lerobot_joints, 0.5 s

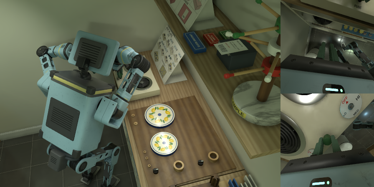R joints 158 9 -115 94 -57 72 157, 483 -1 95, 0 0 -100, -100 -9 0, 26. L joints 135 62 -79 138 -83 83 36, 404 192 116, 25 -24 -94, -68 -73 1, 14. Torso joints 280. Base. Camera -698 -1025 1420, 58 41 -70, 54 -84 -6
{"right_j1.pos": 157.6, "right_j2.pos": 9.0, "right_j3.pos": -114.8, "right_j4.pos": 94.3, "right_j5.pos": -57.2, "right_j6.pos": 71.6, "right_j7.pos": 157.4, "right_grip.pos": 23, "left_j1.pos": 135.1, "left_j2.pos": 61.6, "left_j3.pos": -79.4, "left_j4.pos": 138.2, "left_j5.pos": -83.3, "left_j6.pos": 82.8, "left_j7.pos": 35.6, "left_grip.pos": 13, "t1.pos": 280.1, "forward.pos": 0.0, "left.pos": 0.0, "turn_left.pos": 0.0}

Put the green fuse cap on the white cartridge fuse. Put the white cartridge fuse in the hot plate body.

{"right_j1.pos": 157.7, "right_j2.pos": 9.0, "right_j3.pos": -114.4, "right_j4.pos": 94.8, "right_j5.pos": -58.1, "right_j6.pos": 71.5, "right_j7.pos": 155.9, "right_grip.pos": 37, "left_j1.pos": 135.0, "left_j2.pos": 61.6, "left_j3.pos": -79.4, "left_j4.pos": 138.2, "left_j5.pos": -83.3, "left_j6.pos": 82.8, "left_j7.pos": 35.6, "left_grip.pos": 13, "t1.pos": 280.1, "forward.pos": 0.1, "left.pos": 0.0, "turn_left.pos": 0.0}
